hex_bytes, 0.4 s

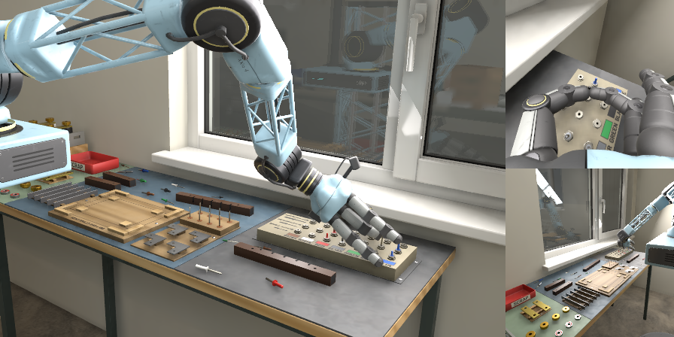R 293 440 1062, 83 52 -21, -21 -5 -98, 0, tips 0 -12 158, 30 94 177, 0 8 160, -30 97 176. Camera 509, 1 27 96, 100 -2 0

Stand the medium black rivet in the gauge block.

7A2802830800800800FFF800800800800800800800800800800800800
